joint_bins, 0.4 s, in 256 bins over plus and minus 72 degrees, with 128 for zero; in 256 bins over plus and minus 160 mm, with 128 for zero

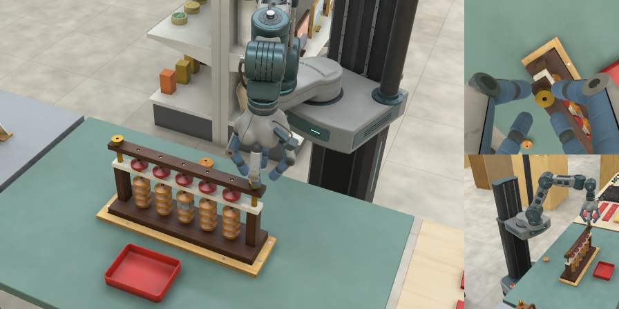R joints 6 -42 17 86 0 77 95, 545 217 252, 0 0 -100, 52 -86 0, 40, tips 0 -30 157, 29 0 158, 0 29 158, -29 0 157. Torso joints 591. Base. Camera 1262 828 1044, -56 -54 -62, -70 71 1

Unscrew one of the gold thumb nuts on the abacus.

124 135 126 132 127 126 203 63 128 128 128 128 128 128 128 128 128 128 128 128 127 128 128 128
